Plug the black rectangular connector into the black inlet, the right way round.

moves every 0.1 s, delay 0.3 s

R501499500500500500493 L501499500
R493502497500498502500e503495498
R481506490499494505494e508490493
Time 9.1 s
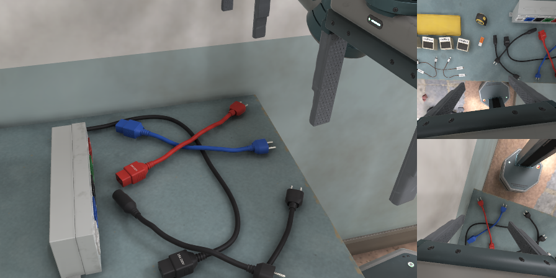C539 R523605467500600500541500409128e555566395 L546586342500600500458500591128e613531292

R466511482498489509500e510493490
R454515475498485513493
R447517471499483515500
R446518470499482516494e502530494
R448518470500481515500e499541497
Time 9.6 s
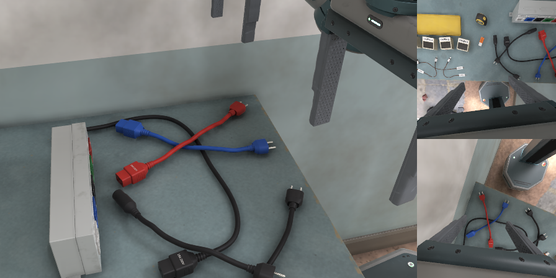C539 R513608462492600498551502414108e558564392 L546586342500600500458500591128e613531292

R453517470501480515493e499548498 Le498503501
R456516471502479515500e501547498
R460514471503479515494e502546500
R463514472504479514500e503545501 L502499501
R467513473505480513493e504542502
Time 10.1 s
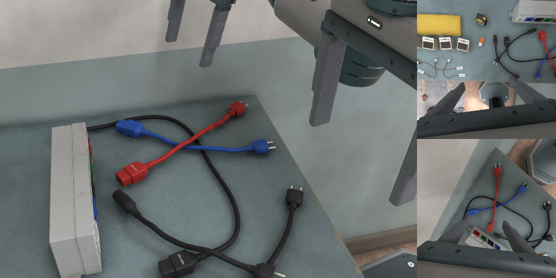C539 R491616450473596494571516431095e558579390 L546586342500600500458500591128e613531292

R470513473505480513500e505540502
R473512474506480513494e506538502
R475511474507479512500e507536502
R478511475508479512493e508536503
R481511475509480511500e509535503
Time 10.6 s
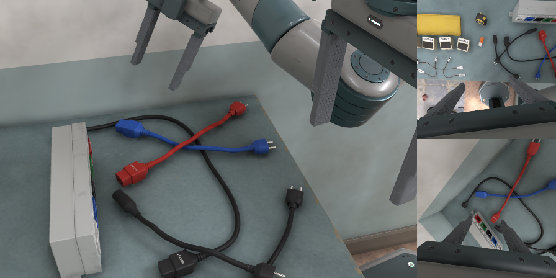C539 R476622438458590491583534456076e560596391 L546586342500600500458500591128e613531292

R484511476509480511494e510534503
R486511475510480511500e510531503
R488510476510480510493e510534506
R490510476511481510500e509540512
R492510477511481510500e507545519
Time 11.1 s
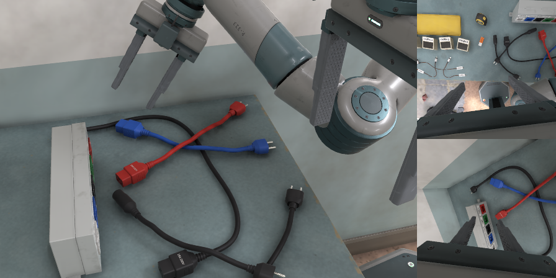C539 R468627427447584488585551488063e564610392 L546586342500600500458500591128e613531292

R495510476512481509500e507546522
R497510477512481509500e508539519
R498510476513481508500e509535518
R500510476513481508500e508533519
R501510475513481508500e509529516
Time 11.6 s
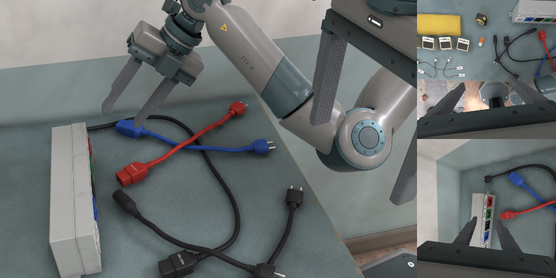C539 R464631417440579487576561521056e568627398 L546586342500600500458500591128e613531292

R503511475513481508500e511525511
R504510475513481508500e510524513
R507510475514481507500e508526519
R508509474514481507500e507524519
R509510474514482506500e509520514
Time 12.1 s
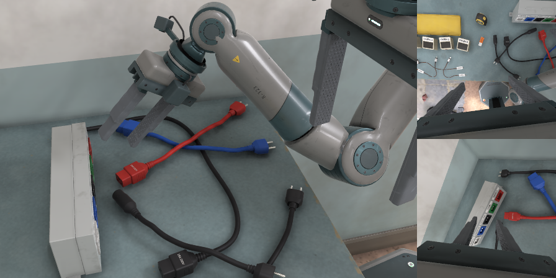C539 R464636406435575485559561553056e573639404 L546586342500600500458500591128e613531292

R510510473514482506500
R512510473515482506500
R513510473515482506500
R515510473515481506500
R516510472514481506500
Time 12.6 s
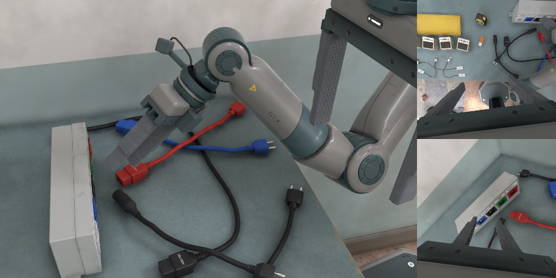C539 R468641395433572484536551578056e577648409 L546586342500600500458500591128e613531292

R518510471515482505500e509513508
R519510470515482505500
R520510470515482505500
R521510469515481505500
R523510469515481504500
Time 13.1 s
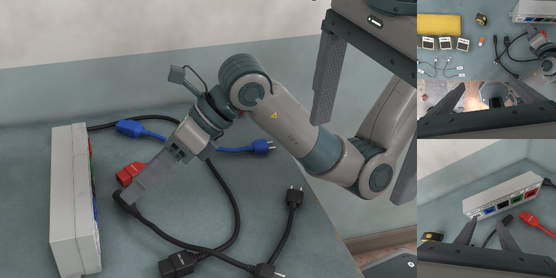C539 R475646381431571482506531595056e582654412 L546586342500600500458500591128e613531292

R524510468515482504500
R524510468514482504500e506507505
R522509471513484504500
R519507477510486503500
R514504485507490502500
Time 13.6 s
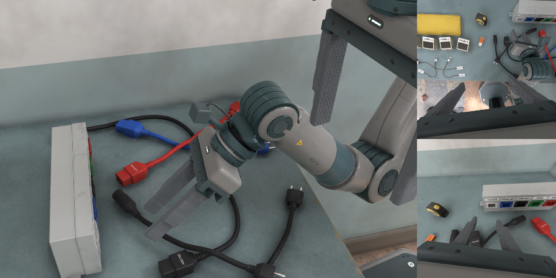C539 R484650368432570480481510598056e586658413 L546586342500600500458500591128e613531292

R508502492
hold
hold
hold
hold
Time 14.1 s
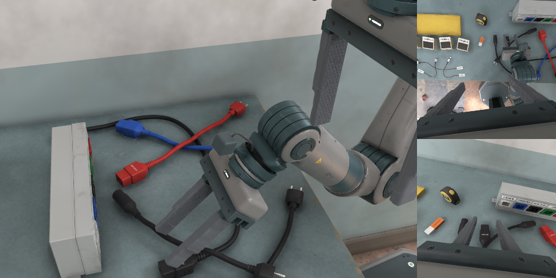C539 R489652362433571478468499595056e587659414 L546586342500600500458500591128e613531292

hold
hold
R501498502
hold
R501498502
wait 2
R501509501500500500493
R501520502
R501531502
R501533503e509513513
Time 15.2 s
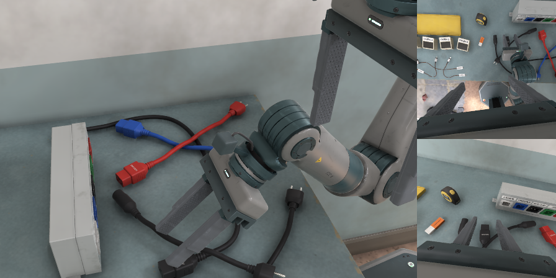C539 R489652362433571478468500595049e588659414 L546586342500600500458500591128e613531292

R505529504e506513518
R509522505e505512518
R513514506
R514508507
R511503505
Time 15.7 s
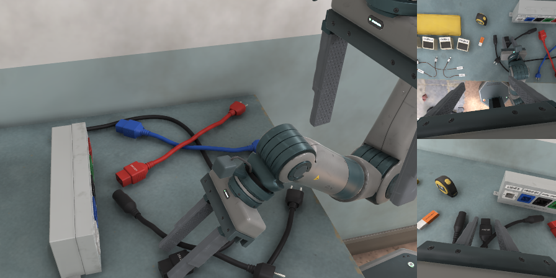C539 R490665363433571478468499595049e592665420 L546586342500600500458500591128e613531292

hold
hold
R501501501500501499460
R501500501500501499460
R501499501499500500460
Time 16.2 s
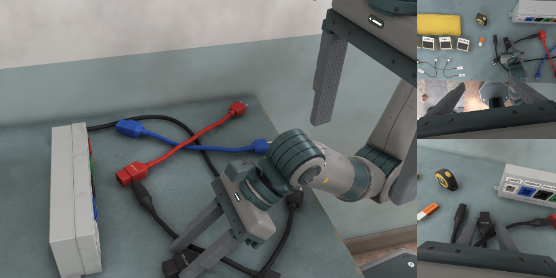C539 R494667364433570478468499595049e595667422 L546586342500600500458500591128e613531292

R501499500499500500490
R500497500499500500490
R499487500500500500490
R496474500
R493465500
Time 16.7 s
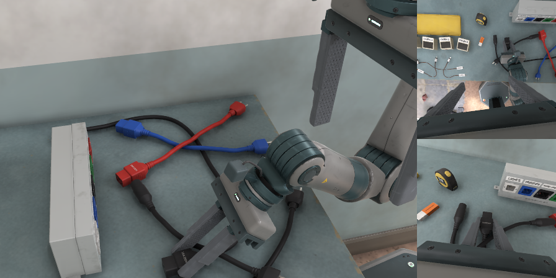C539 R494667364433571478468500595034e595667422 L546586342500600500458500591128e613531292

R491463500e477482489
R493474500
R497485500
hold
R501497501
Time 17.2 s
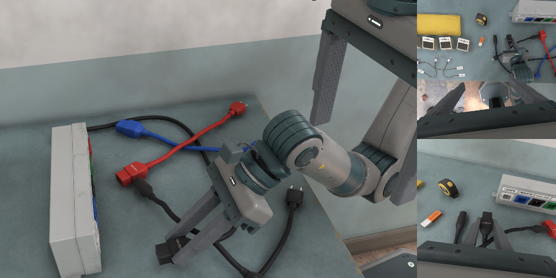C539 R491656364433571477468500595034e589662419 L546586342500600500458500591128e613531292

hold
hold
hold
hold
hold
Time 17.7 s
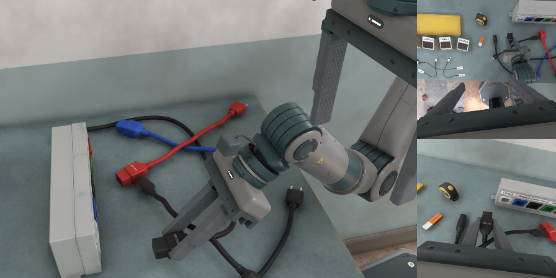C539 R490655364433571477468500595034e588662418 L546586342500600500458500591128e613531292

R501499500500501500500
hold
hold
hold
R501498501
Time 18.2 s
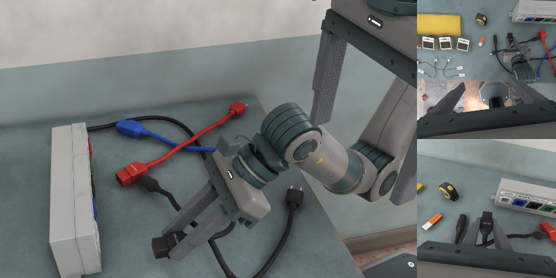C539 R490655364433571478468500595034e588662418 L546586342500600500458500591128e613531292

hold
hold
hold
hold
hold
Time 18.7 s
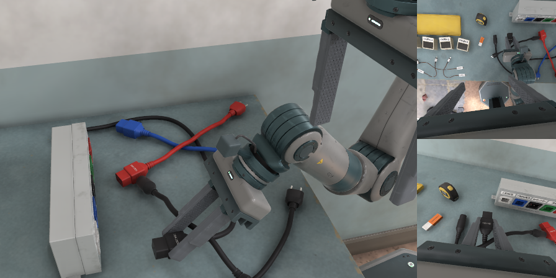C539 R490655364433571478468500595034e588662418 L546586342500600500458500591128e613531292

hold
hold
hold
hold
hold
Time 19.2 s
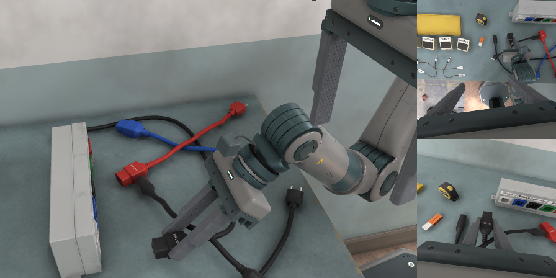C539 R490655364433571478468500595034e588662418 L546586342500600500458500591128e613531292

hold
R500499502
R495498512500501499500
R488498524500502498500
R480497538501503496500e487495505
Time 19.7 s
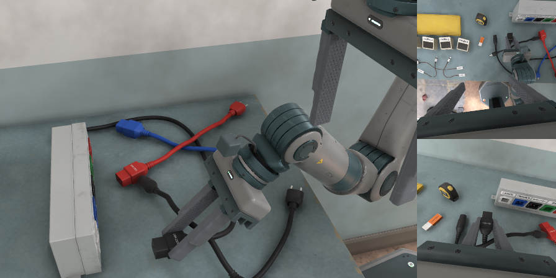C539 R490655364433571478468500595034e588662418 L546586342500600500458500591128e613531292

R474498548502503495500e487493501
R470498555502503495500e486490498
R469497557502503496500e484489498
R468498557503503496500e481488500
R468500555503503496500e479486502
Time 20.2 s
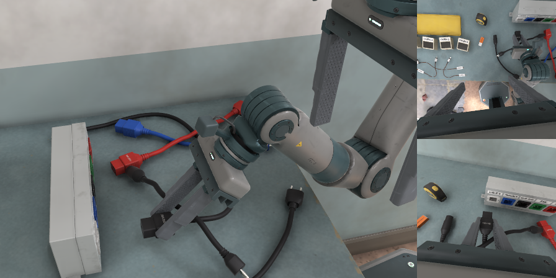C539 R482655379436574481472501596034e584660419 L546586342500600500458500591128e613531292

R468505546502503497500e480487502
R470508535501502498500e483489503
R475510520e487491502
R480507509e489492501
R488504503
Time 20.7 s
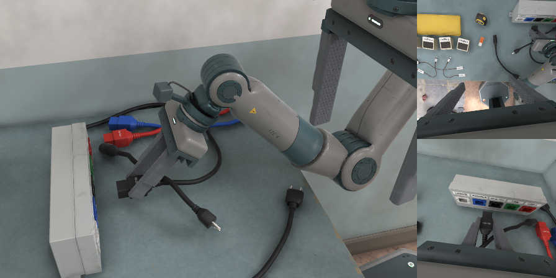C539 R468656400439578485476500597034e576655420 L546586342500600500458500591128e613531292

hold
hold
hold
hold
R497498499
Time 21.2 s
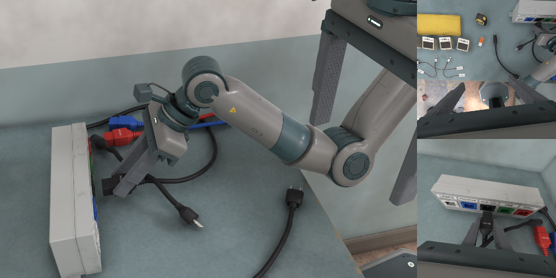C539 R462659402439578486477500597034e574653420 L546586342500600500458500591128e613531292

R494498497500498499500
R492498497
R493498498
R493499498
R492498498e494493498
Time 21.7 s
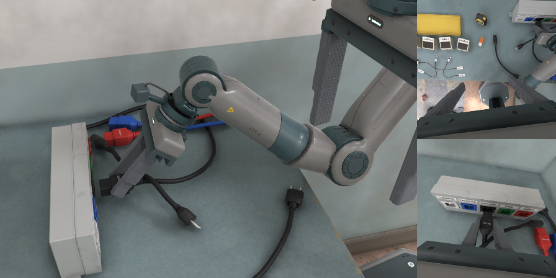C539 R461658401440579485476500597034e572652420 L546586342500600500458500591128e613531292

R489498497500499501500e493492498
R487498497500499502500e492491498
R484498496e492492500
R480498495499499503500e490491500
R480498496499499503500e491492501
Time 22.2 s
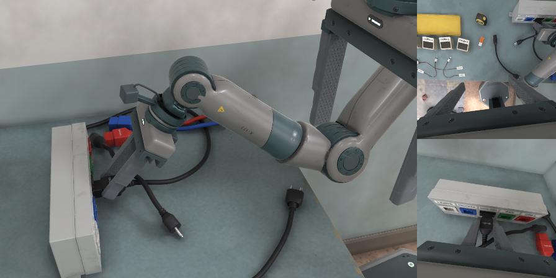C539 R457659400440579485476500597034e570649419 L546586342500600500458500591128e613531292

R481497496499499504500
R482497497
R485497497
R492498499499500502500e501496494
R500498500500500501500e505495487
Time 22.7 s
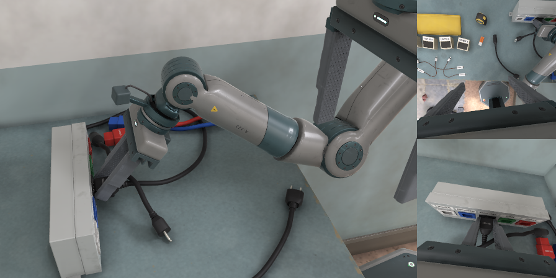C539 R455659400440579485476500597034e568647419 L547586343500600500459500591128e613532292

R502498501500500500500e505496487
Re502497493
hold
hold
hold
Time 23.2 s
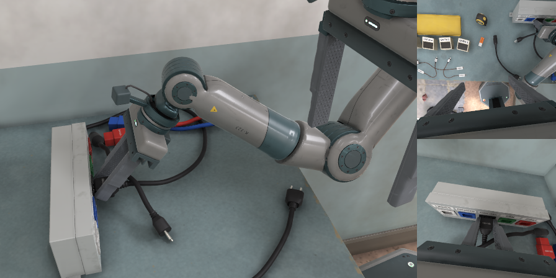C539 R455659400440579485476500597034e569646415 L545587342500600500458500591128e613532292

hold
R502499501500500500510
R502499501500500500508
hold
R501499500
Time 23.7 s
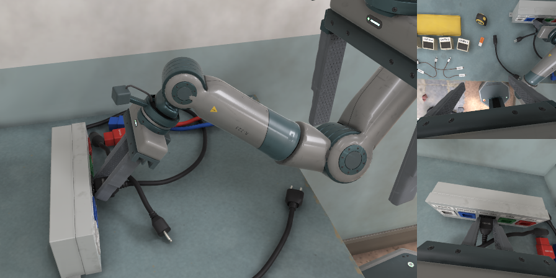C539 R455659400440579485476500597036e570646415 L546586342500600500458500591128e613531292

R502499500500499500500
R505499501
R506499502499499501460
R505499502499499501460
R504499502500500500490
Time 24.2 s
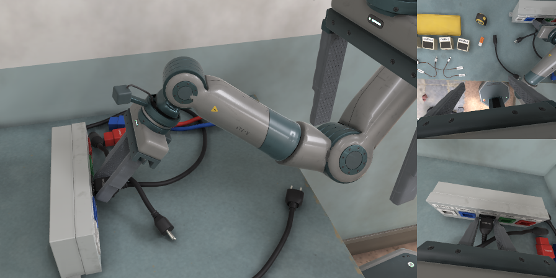C539 R455658400440579485475500597034e570646415 L546586342500600500458500591128e613531292

R504499502500500499490
R503499501500499499490
R498499500500499501500 L502499501
R492498498499499502500
R489498498
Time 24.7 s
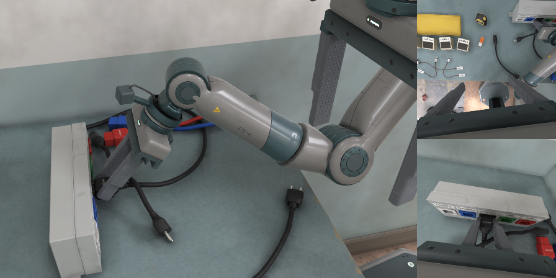C539 R455658400439578484475500597034e571647415 L546586342500600500458500591128e613531292

R487498497499499503500
hold
R489498498
R497499500499499502500
R505499502500499500500
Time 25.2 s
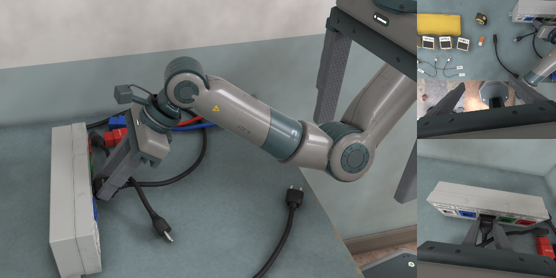C539 R455658400440578484475500597034e570646415 L547586343500600500458500591128e613531292

R507499502
hold
hold
hold
hold
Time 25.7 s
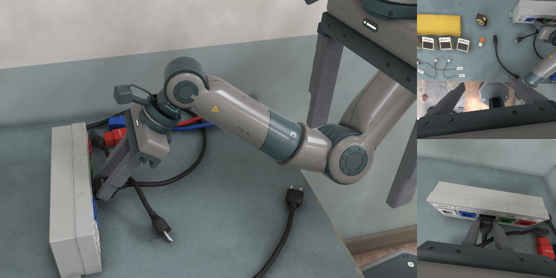C539 R455658400440578484475500597034e570647414 L545587342501600500458500591128e613531291

hold
hold
R507499502500500499524
hold
hold
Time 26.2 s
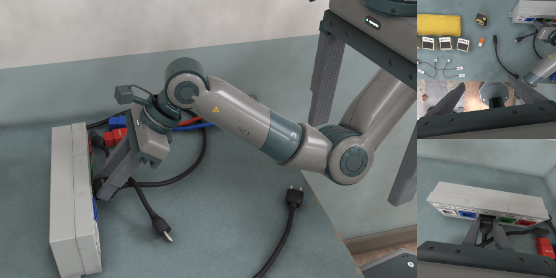C539 R455658400439578484475500597034e571647415 L545587342500600500458500591128e613531291

hold
R502495501
R507486502
R513474504 L501499501
R518464505
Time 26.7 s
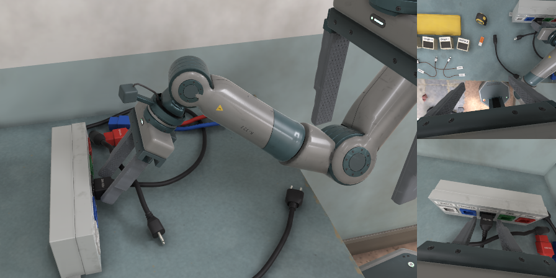C539 R457658400440579484475500597058e571647414 L546586342500600500458500591128e613531292

R520458505
R520456505e491487494
R517459505
R513465505
R509475503
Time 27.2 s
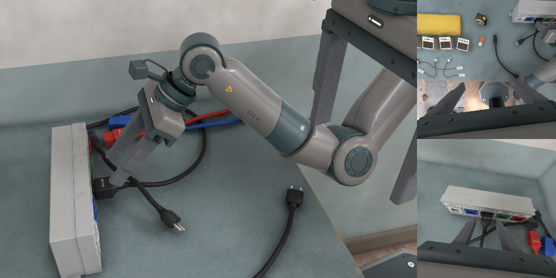C539 R464642402440578484475500597058e571644411 L546586342500600500458500591128e613531292

hold
R503494501
hold
hold
hold
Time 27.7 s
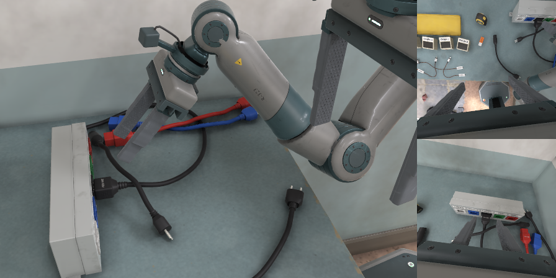C539 R467635403440578484475500597058e568641410 L546586342500600500458500591128e613531292

hold
hold
hold
hold
hold
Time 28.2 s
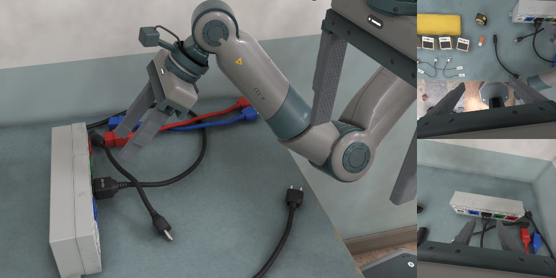C539 R467635403440579484475500597058e568641410 L546586342500600500458500591128e613531292

hold
hold
hold
hold
hold
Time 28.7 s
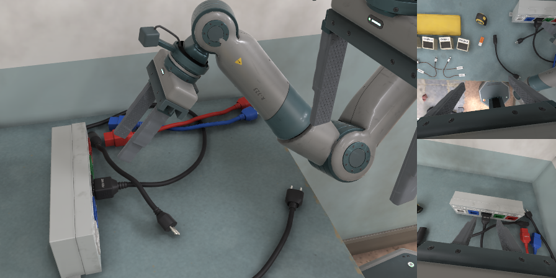C539 R467635403440579484475500597058e568641410 L546586342500600500458500591128e613531292

hold
hold
hold
hold
hold
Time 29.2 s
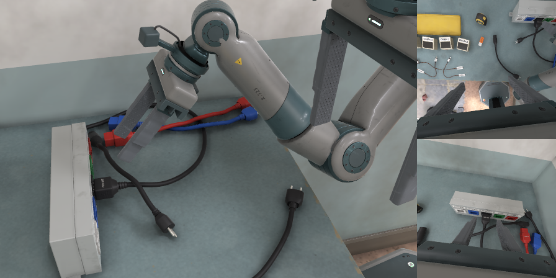C539 R467635403440579484475500597058e568641410 L546586342500600500458500591128e613531292

hold
hold
hold
hold
hold
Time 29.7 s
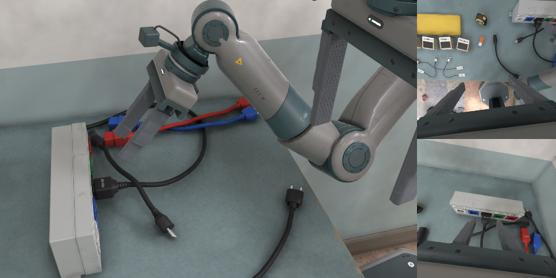C539 R467635403440579484475500597058e568641410 L546586342500600500458500591128e613531292

hold
hold
hold
hold
hold
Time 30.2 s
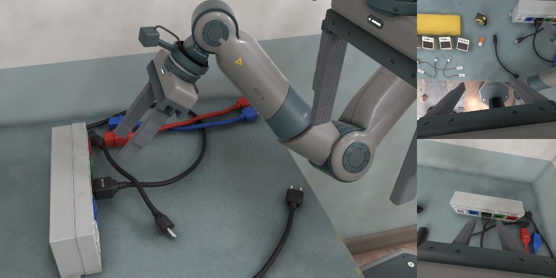C539 R467635403440579484475500597058e568641410 L546586342500600500458500591128e613531292

hold
hold
hold
hold
hold
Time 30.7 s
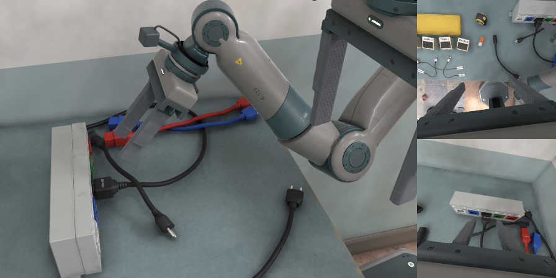C539 R467635403440579484475500597058e568641410 L546586342500600500458500591128e613531292

done
